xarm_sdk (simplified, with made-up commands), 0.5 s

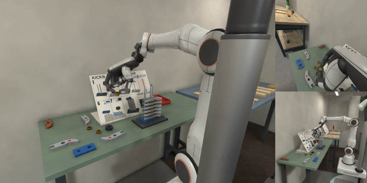R 479 79 217, -22 23 -95, 79 61 -3, 9, tips 24 45 155, 26 87 156, 9 64 89, -14 61 79, -31 59 72. Base. Camera -156 380 451, 79 -53 -30, -55 -84 2
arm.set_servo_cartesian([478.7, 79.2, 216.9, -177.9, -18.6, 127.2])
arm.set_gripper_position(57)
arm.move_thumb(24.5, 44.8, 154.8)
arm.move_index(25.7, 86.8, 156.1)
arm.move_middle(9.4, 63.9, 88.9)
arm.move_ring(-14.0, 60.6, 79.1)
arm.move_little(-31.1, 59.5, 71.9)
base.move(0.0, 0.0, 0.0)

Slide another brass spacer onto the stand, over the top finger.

arm.set_servo_cartesian([488.9, -62.1, 267.6, -177.1, -17.9, 99.4])
arm.set_gripper_position(0)
arm.move_thumb(26.6, 60.8, 147.5)
arm.move_index(28.4, 72.1, 149.0)
arm.move_ring(-14.2, 60.2, 79.4)
arm.move_little(-30.4, 59.5, 71.9)
base.move(-0.2, 0.0, 0.0)
